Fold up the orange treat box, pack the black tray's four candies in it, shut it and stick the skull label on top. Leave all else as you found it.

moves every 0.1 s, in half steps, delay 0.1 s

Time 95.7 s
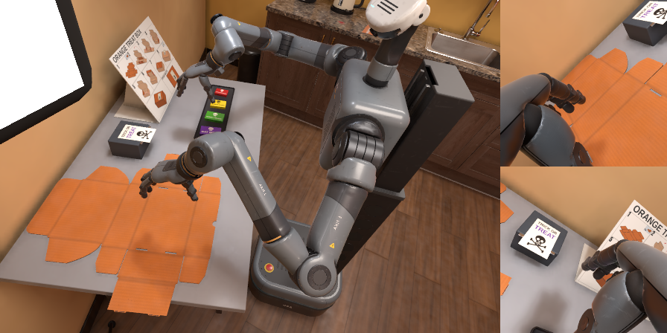C546 R473647470501600500403501525096t517487622i529606624m506607625r482607621e550620533 L469654370501600500597499475096t517513622i529394624m506393625r482393621e555654321

hold
R500494500 L500494500
R500482500e500482500 L500482500e500482500
R500464500e500464500 L500466500e500464500
R502452501e500456500 L502452501e497456500
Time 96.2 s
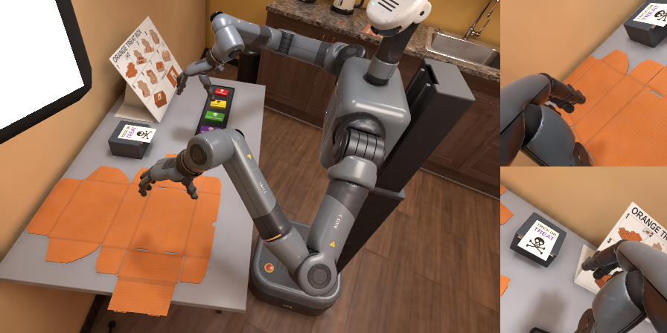C546 R472643470501600500403501525096t517487622i529606624m506607625r482607621e550616533 L468650370501600500597499475096t517513622i529394624m506393625r482393621e555650321

R502450501e500456500 L502448501e494456501
R500454500e500456500 L500454500e498458499
R500460500e500458500 L500460500e501460498
R500462500e500460500 L501462498e503460500
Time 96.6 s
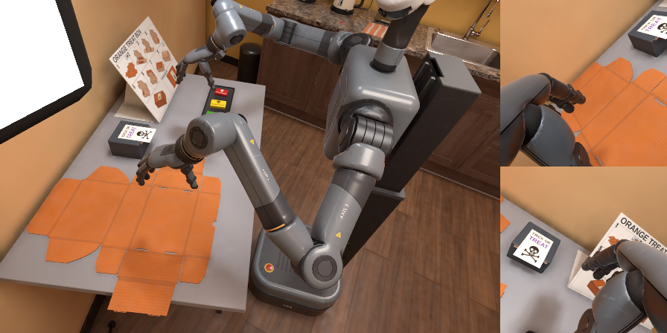C546 R472633470501600500403501525096t517487622i529606624m506607625r482607621e550606533 L469639370501600500597499475096t517513622i529394624m506393625r482393621e554641321

R500468500e502464501 L501466498e504462501
R501480498e502474501 L500480500e507472501
hold
R500500500
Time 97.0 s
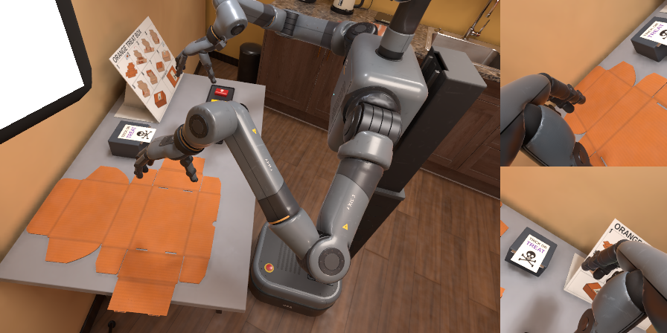C546 R473628470501600500403501525096t517487622i529606623m506607625r482607621e550600533 L469635370501600500597499475096t517513622i529394623m506393625r482393621e555635321

hold
hold
hold
B500500498
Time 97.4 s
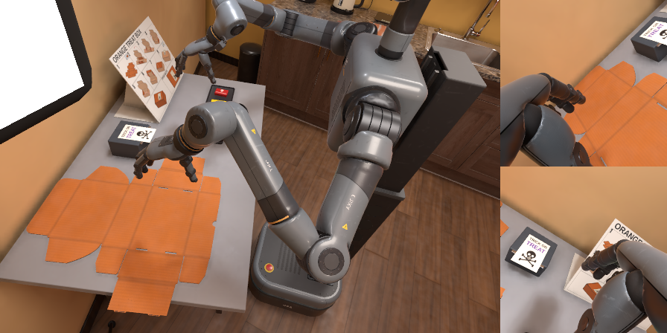C546 R473628470501600500403501525096t517487622i529606623m506607625r482607621e550600533 L468635370501600500597499475096t517513622i529394623m506393625r482393621e555635321

B500500492
B500500482
B500500471
R501500506 B500500462
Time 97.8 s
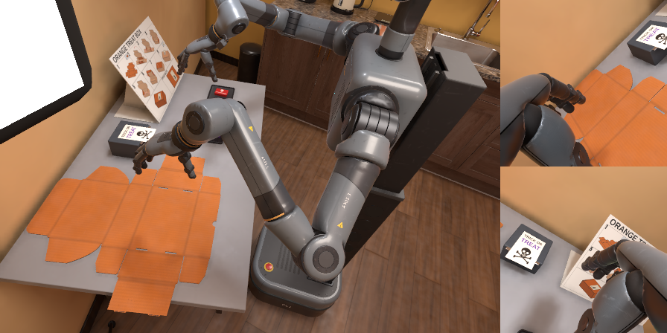C546 R475628476501600500405501530096t517487622i529606623m506607625r482607621e555600535 L466635376501600501596499471096t517513622i529394623m506393625r482393621e550635324

L501498506 B500500455
B501500448
B501500442
B500500435
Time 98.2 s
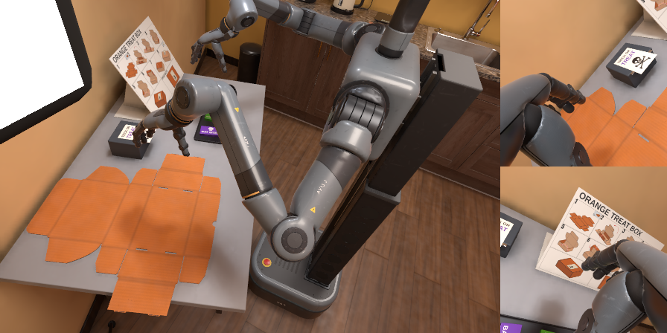C546 R484628497501600500410501544096t517487622i529606623m506607625r482607621e573600543 L460635400501600500590499456096t517513622i529394623m506393625r482393621e535635334

R502500501 B500500429
L503498502 B500500425
B500500423
B501500421
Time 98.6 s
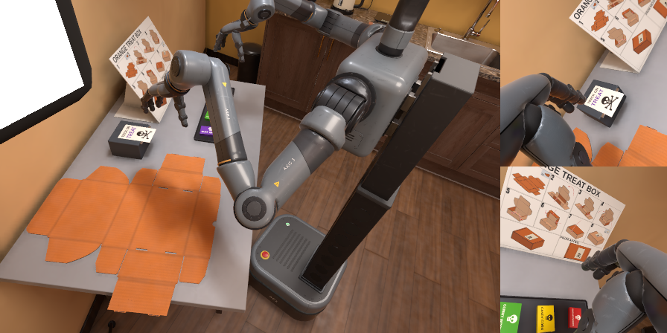C546 R504628524501600500423501563096t517487622i529606623m506607625r482607621e601600548 L459635434501600500578499437096t517513622i529394623m506393625r482393621e517635354

L500500500 B501500420
R500500500 B500500420
B500500421
B501500423
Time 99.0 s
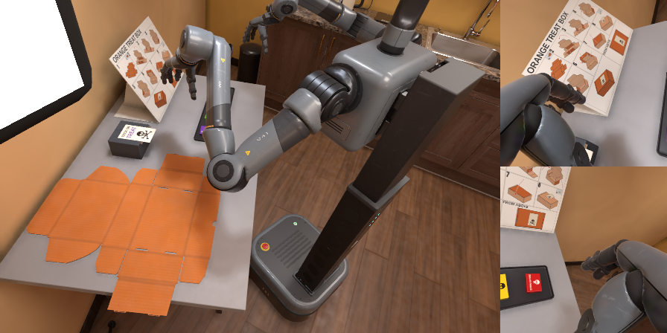C546 R531628547501600499440501580096t517487622i529606623m506607625r482607621e631600547 L465635471501600500560499420096t517513622i529394623m506393625r482393621e502635379

B501500427
L498500499 B500500432
B500500437
B500500443
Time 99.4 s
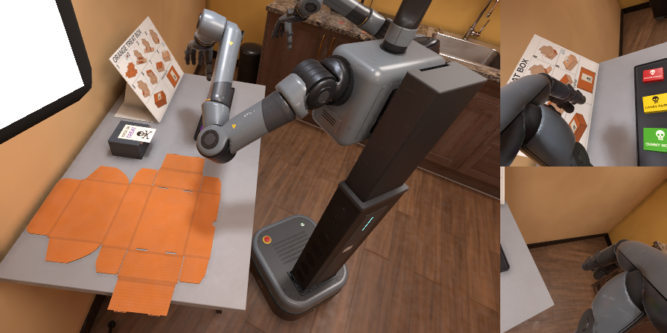C546 R559628561501600499459501591096t517487622i529606623m506607625r482607621e657600540 L478635501501600499542499409096t517513622i529394623m506393625r482393621e494635403

R500498497 B500500450
B500500458
L498500499 B501500466
B501500476
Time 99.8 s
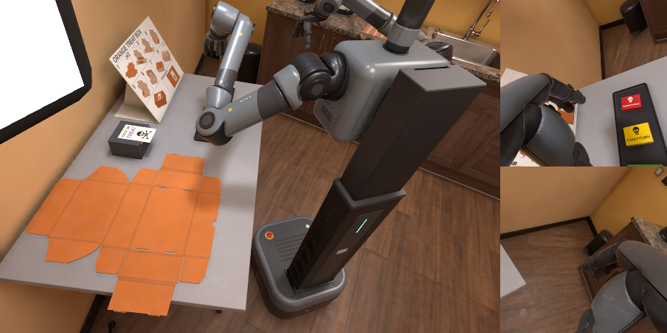C546 R578628566500600499471501596096t517487622i529606623m506607625r482607621e672600532 L490635518501600499529499404096t517513622i529394623m506393625r482393621e492635419

R496500499 L497500498 B500500485
hold
B493500499
L500500497 B481500501
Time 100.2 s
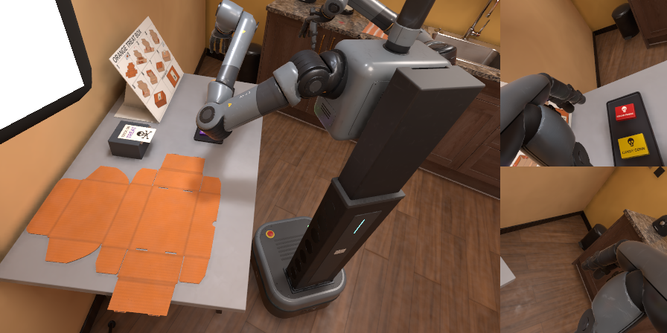C546 R581628567500600499474501597096t517487622i529606623m506607625r482607621e675600530 L492635521501600499526499404096t517513622i529394623m506393625r482393621e493635421

B468500501
B456500502
B446500502
B442500501
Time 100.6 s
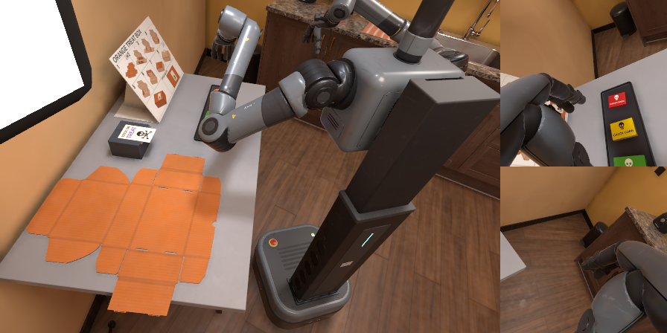C546 R586628549500600499474501596096t517487622i529606623m506607625r482607621e679600512 L497635502501600499527499404096t517513622i529394623m506393625r482393621e498635403

B441500501
B443500501
B449500501
B458500501
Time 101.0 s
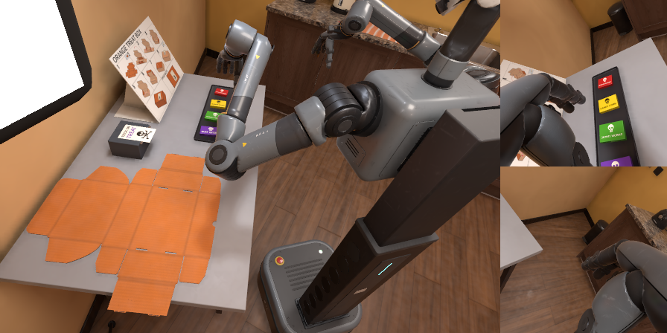C546 R593628522500600499473501596096t517487622i529606623m506607625r482607621e685600489 L504634475501600500527500404096t517513622i529394623m506393625r482393621e504635378

B469500501
B483500500
B496500502
B501500507
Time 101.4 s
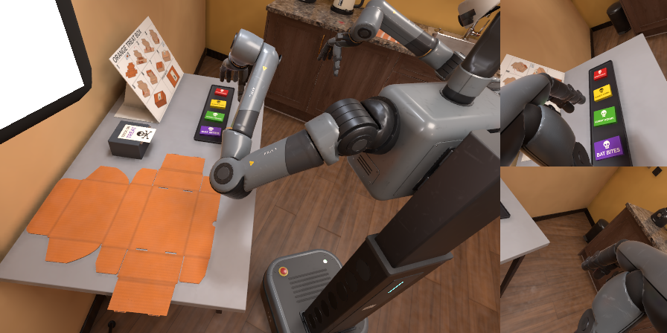C546 R594628515500600500473500596096t517487622i529606623m506607625r482607621e687600480 L506634468501600500527500404096t517513622i529394623m506393625r482393621e507635370

B501500515
B501500525
R497494490 L500496490 B501500534
L498498493 B500500541
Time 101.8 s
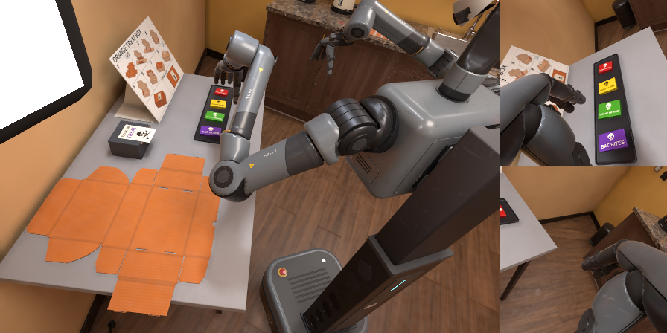C546 R584628514500600499467501594096t517487622i529606623m506607625r482607621e680600485 L499634461501600499534499406096t517513622i529394623m506393625r482393621e507635362

B500500548
B501500554
L500500500 B501500559
B501500565
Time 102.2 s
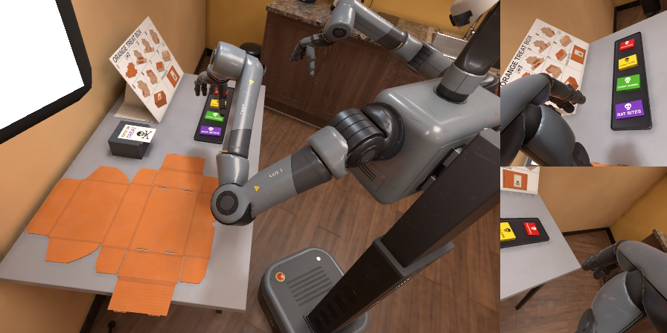C546 R562628506501600499452501588096t517487622i529606623m506607625r482607621e661600493 L486635440501600500549499413096t517513622i529394623m506393625r482393621e511635343

R498498496 B501500571
B501500575
L500500497 B501500577
B501500579
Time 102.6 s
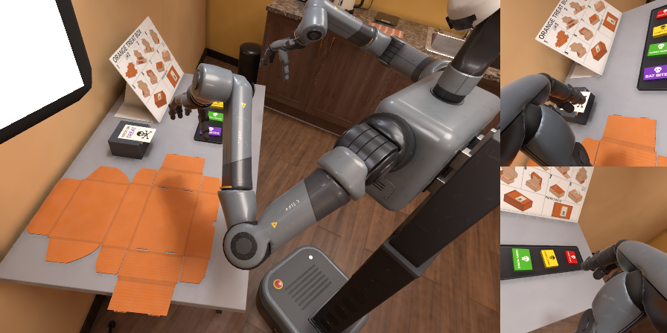C546 R530628486501600499431501573096t517487622i529606623m506607625r482607621e633600498 L474635403501600500569499428096t517513622i529394623m506393625r482393621e520635319

B501500582
B501500582
B501500582
B501500580
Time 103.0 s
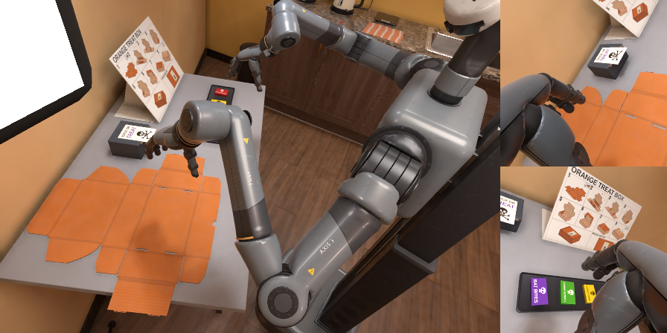C546 R508628463501600500417501556096t517487622i529606623m506607625r482607621e602600497 L471635370501600500583499445096t517513622i529394623m506393625r482393621e537635296

L500500500 B501500578
B501500577
B501500572
B501500568
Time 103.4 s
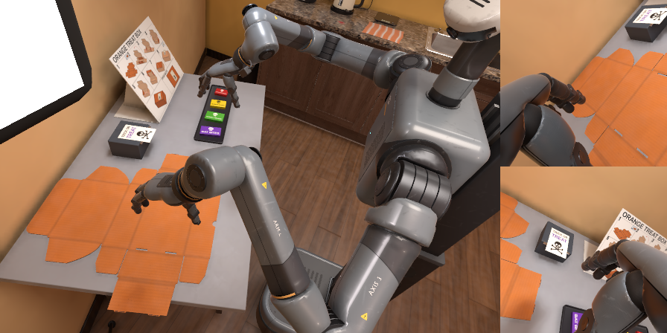C546 R490628434501600500406501535096t517487622i529606623m506607625r482607621e573600489 L476635335501600500594499466096t517513622i529394623m506393625r482393621e558635278

B501500561
B500500556
L500498503 B500500549
R502500504 B501500543
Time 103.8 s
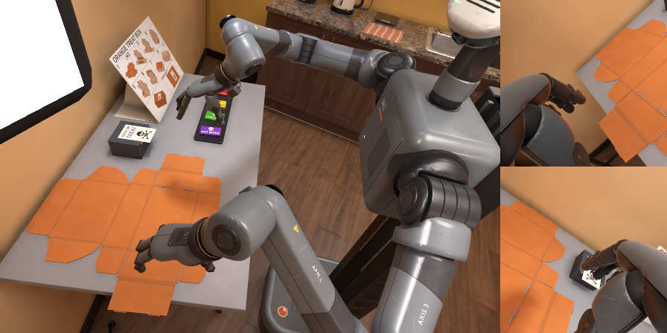C546 R482628410501600500402501518096t517487622i529606623m506607625r482607621e554600479 L485635310501600501598499482096t517513622i529394623m506393625r482393621e576635268

B501500535
B500500527
L500500503 B500500519
L500500503 B500500511
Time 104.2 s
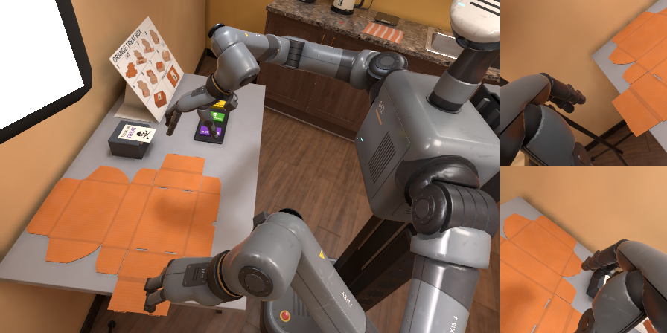C546 R479628398501600500400501509096t517487622i529606623m506607625r482607621e545600473 L491635298501600501600499491096t517513622i529394623m506393625r482393621e585635264

R502498504 L499500504
hold
hold
hold
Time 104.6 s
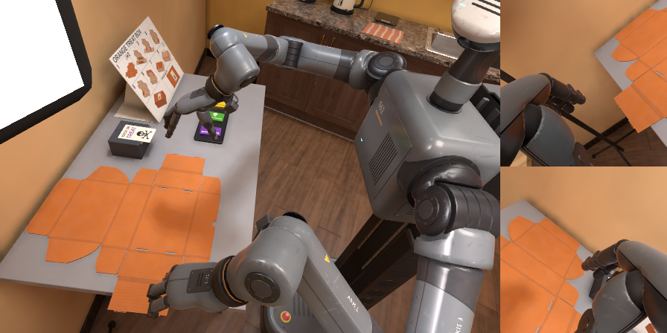C546 R479628397501600500400501508096t517487622i529606623m506607625r482607621e545600472 L492635298501600501600499492096t517513622i529394623m506393625r482393621e586635264

hold
hold
L499500502
L494506508
L483518519501500498500
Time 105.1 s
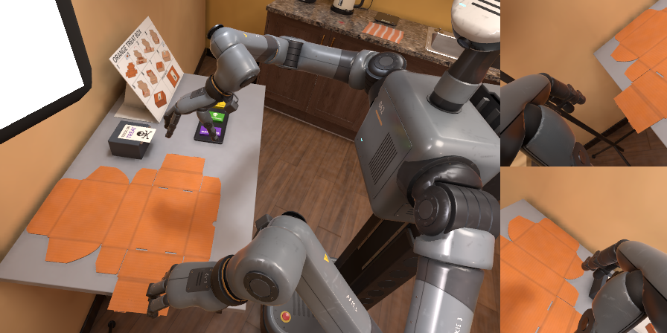C546 R479628397501600500400501509096t517487622i529606623m506607625r482607621e545600472 L491635299501600501600499492096t517513622i529394623m506393625r482393621e585635264

L472534534505500496500e480496503
L463548545505500496500e476492502
L458560554504500495500e470490502
L458572558502500494500e465490503
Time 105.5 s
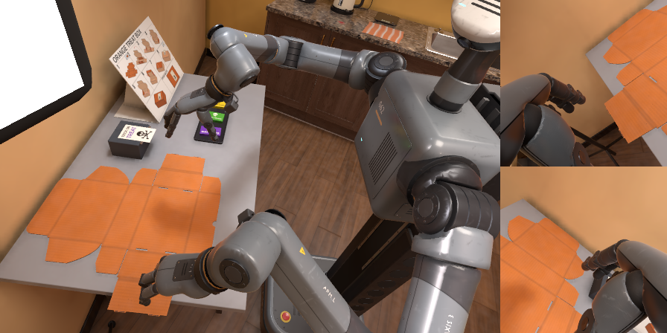C546 R479628397501600500400501509096t517487622i529606623m506607625r482607621e545600472 L484645308505600503600496492096t517513622i529394623m506393625r482393621e579633265

L462582559501500496500e465488506
L467586553499500494500e468488506
L474582543498500496500e469486504
L482574534497500498500e475488503
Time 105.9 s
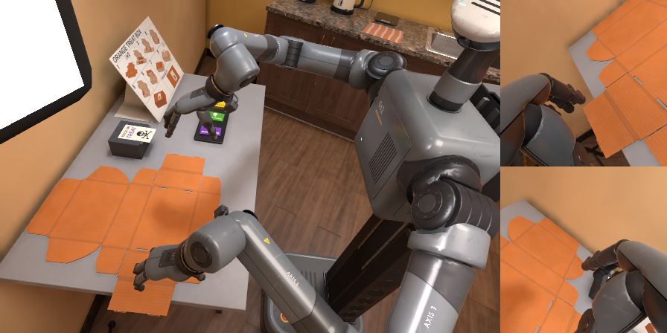C546 R479628397501600500400501509096t517487622i529606623m506607625r482607621e545600472 L477664319509600502599491492096t517513622i529394623m506393625r482393621e571631266

L489564524496500499500e480490503
L495548514e487490500
L498526506500500500500e494496501
L500510503e497498500
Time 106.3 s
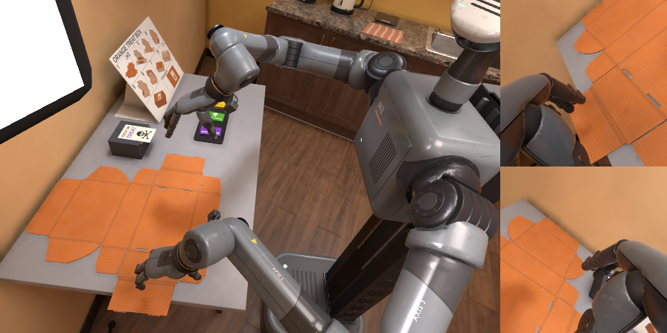C546 R479628397501600500400501509096t517487622i529606623m506607625r482607621e545600472 L475674323511599499599489492096t517513622i529394623m506393625r482393621e568629267

L500502503500500500500
hold
hold
hold
R501500498498500499500
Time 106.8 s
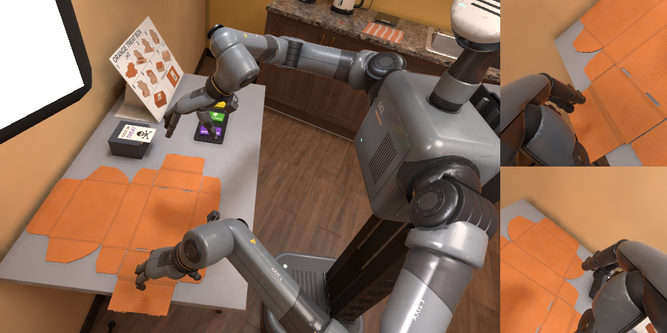C546 R479628397501600500400501509096t517487622i529606623m506607625r482607621e545600472 L475675323511599499599489492096t517513622i529394623m506393625r482393621e568629267

R505502491494502498500
R509506482485502496500e503506502
R512508471475504493500e505504506
R518508463467508490500e507510508
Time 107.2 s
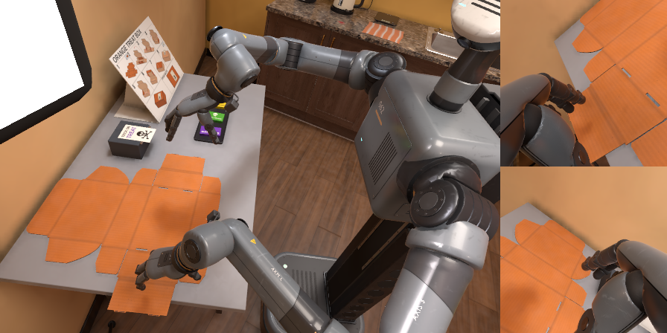C546 R481629392505599486401506511096t517487622i529606623m506607625r482607621e545601473 L475675323511599499599489492096t517513622i529394623m506393625r482393621e568629267

R523508454460510487500e506512505
R527502445452512481500e506512505
R531496440444516474500e508514506
R533488437438522469500e513520513
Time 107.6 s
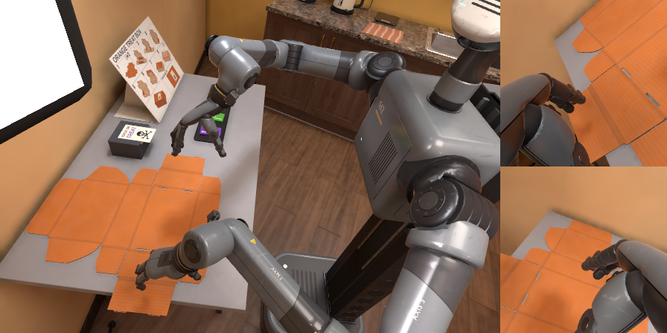C546 R488629378516584449405527516096t517487622i529606623m506607625r482607621e547604474 L475675323511599499599489492096t517513622i529394623m506393625r482393621e568629267

R535476436429528461500e514522511
R533464437423532453500e516524512
R527450445420536443500e519526515
R517438455416540432500e519528512
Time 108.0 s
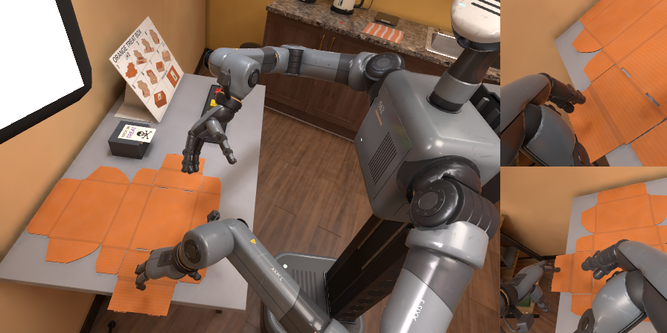C546 R494620365520542411423563513096t517487622i529606623m506607625r482607621e550609476 L475675323511599499599489492096t517513622i529394623m506393625r482393621e568629267

R503428467412544422500e521530512
R488424483409546412500e523532510
R473424499408544403500e522536507
R457436517409540399500e522538504
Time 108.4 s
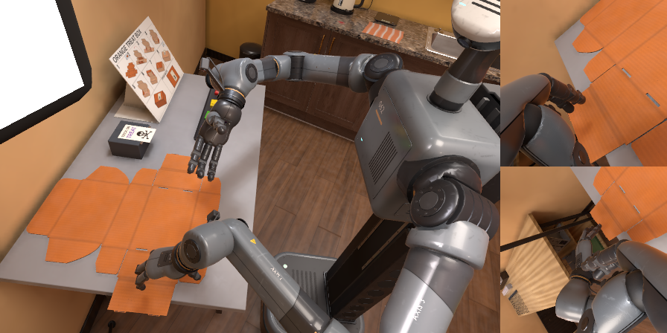C546 R490601360489471405476594475096t517487622i529606623m506607625r482607621e554615478 L475675323511599499599489492096t517513622i529394623m506393625r482393621e568629267

R438454531407540395500e523542500
R425482545411542393500e524544498
R415518561413542390500e525546497
R413554570417542388500e526544495
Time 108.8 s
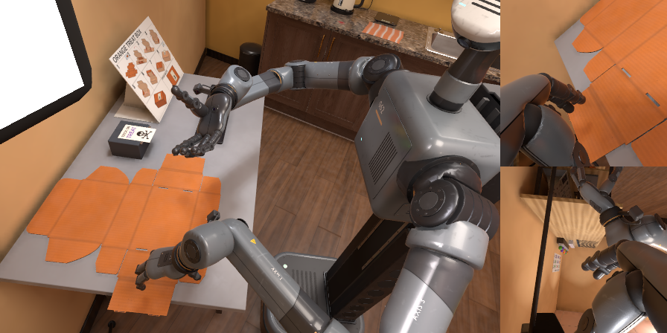C546 R472596371428453449524553419096t517487622i529606623m506607625r482607621e559623478 L475675323511599499599489492096t517513622i529394623m506393625r482393621e568629267

R420594574418544384500
R434628575422548382500
R453656575426550380500e528538496
R475668574431554383500
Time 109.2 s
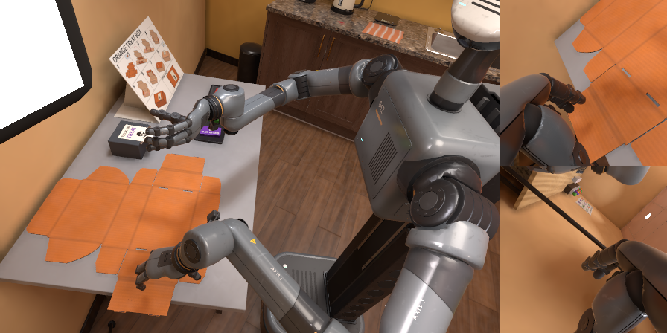C546 R456624389402518492504479402096t517487622i529606623m506607625r482607621e565632477 L475675323511599499599489492096t517513622i529394623m506393625r482393621e568629267

R500660576439558392500
R516626578450560408500
R523596581457560424500e524516501
R529572580466560436500e522512504
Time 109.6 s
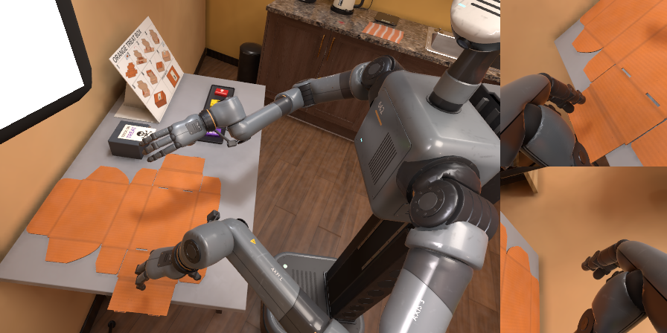C546 R461658409444582509435463434096t517487622i529606623m506607625r482607621e571637477 L475674323511599499599489492096t517513622i529394623m506393625r482393621e568629267

R533556578473558444500e518512503
R538546572475556450500e518510503
R541540562480552457500
R541534555485546461500
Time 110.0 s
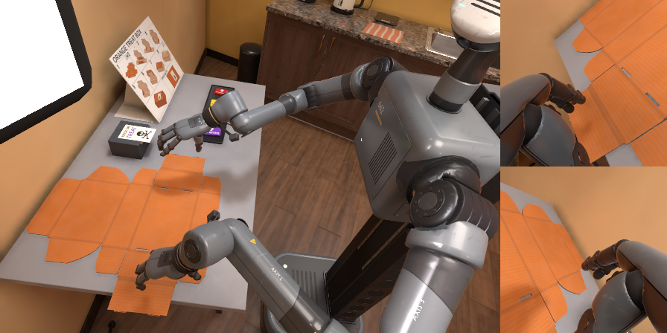C546 R469667422477597509407481468096t517487622i529606623m506607625r482607621e576640478 L475675323511599499599489492096t517513622i529394623m506393625r482393621e568629267

R542528547487542465500
R539522541489536471500
R536518533491530475500
R529514525493524479500e505500504
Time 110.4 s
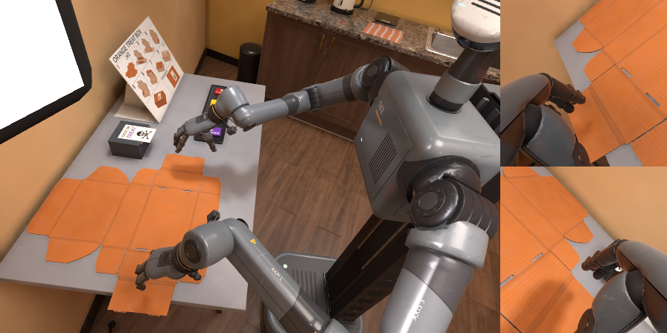C546 R479673431501600502400501496096t517487622i529606623m506607625r482607621e579642478 L475675323511599499599489492096t517513622i529394623m506393625r482393621e568629267

R524510518497520485500e502498504
R516504512499514489500
R509502507
R503500502500502497500
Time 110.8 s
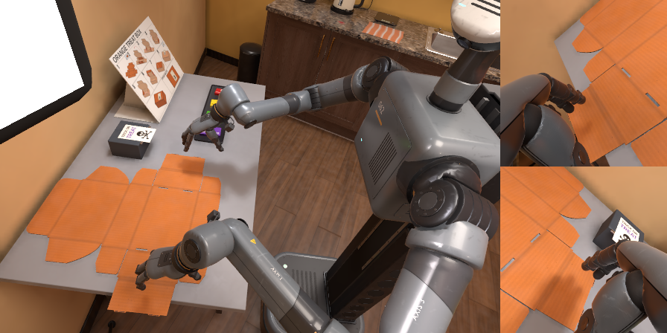C546 R483675434510599499401510507096t517487622i529606623m506607625r482607621e579642478 L475675323511599499599489492096t517513622i529394623m506393625r482393621e568629267

hold
hold
hold
R484504501 L484502501
R465508503 L466506502
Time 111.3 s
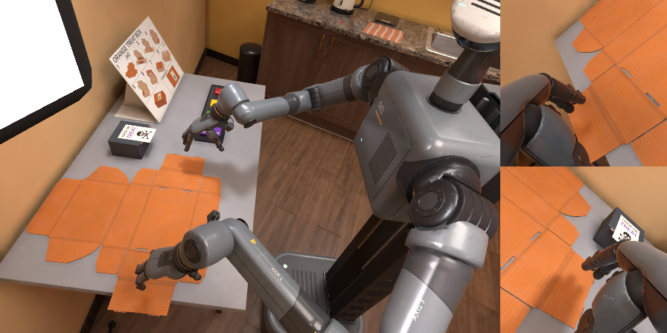C546 R482675434511599499401511507096t517487622i529606623m506607625r482607621e578642478 L474675323511599499599489492096t517513622i529394623m506393625r482393621e567629268

R436512504 L439514504
R415518505 L415520505
R404524507 L402524505
R404528507 L404528507
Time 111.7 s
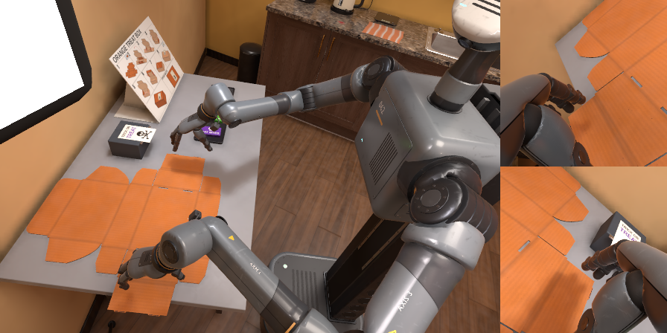C546 R468678435511599499401511507096t517487622i529606623m506607625r482607621e566639471 L460678324511599499599489492096t517513622i529394623m506393625r482393621e555630277

R419538503500500503500 L420538506
R439548504 L439548504500498503500
R464546505 L463546502
R482538501 L482538501
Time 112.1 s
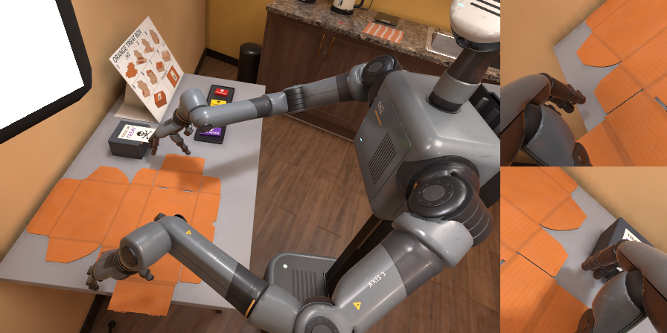C546 R452687436511599499401511507096t517487622i529606623m506607625r482607621e557636462 L444687325511599500599489493096t517513622i529394623m506393625r482393621e546631289

R493520499 L496520499
R497506500 L500506500
Rr500504499
hold
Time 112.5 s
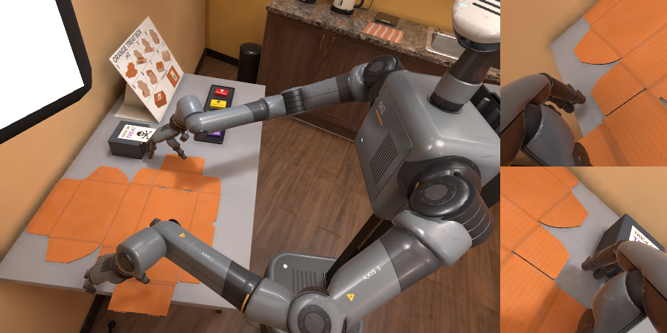C546 R451691436510600499401510508096t517487622i529606623m506607625r482604622e556637461 L442690325510599499599490493096t517513622i529394623m506393625r482393621e545632290

Rr500504498
Rr500504498
hold
Rr499505498 L498502499
hold
Rr499506498
hold
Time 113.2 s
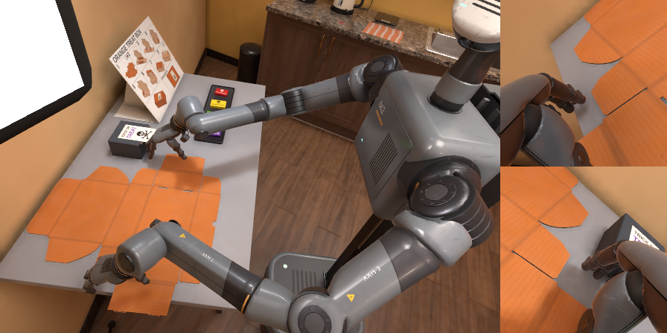C546 R451691436510600500401510508096t517487622i529606623m506607625r482607621e557637461 L442691325510599499599490493096t517513622i529394623m506393625r482393621e546632290

hold
R498502499 L500502500
R501504496 L504506498
R505508491 L505514496
R510510487 L506526495
R509518489r500499500 L507534498
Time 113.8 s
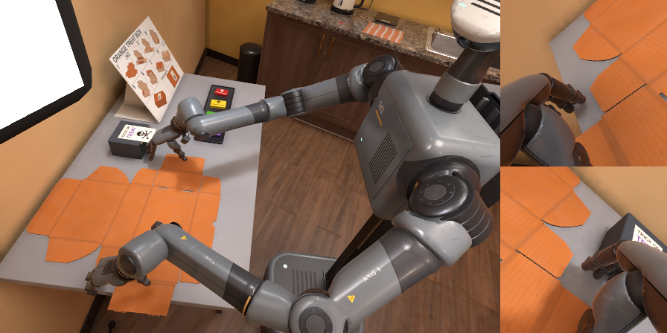C546 R452692435510600499401510508096t517487622i529606623m506607625r482611620e557638460 L443694324510599499599490493096t517513622i529394623m506393625r482393621e547633290

R508534493r500497501 L503536500
R504538498 L500528500
R502528501r500498501
R498518499 L503514500
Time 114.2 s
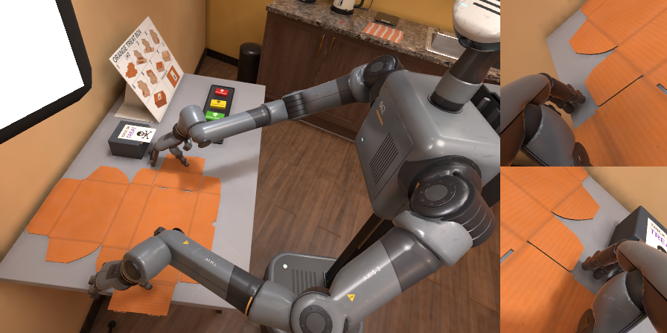C546 R453698434509600499401509507096t517487622i529606623m506607624r482608621e558639459 L444697324508600499599492493096t517513622i529394623m506394624r482393621e547634291

R498514499 L501512498m500499501
R500512500r500499500 L502510501m500499501
R502510501 L506510502
R510508503m500501501 L515510507
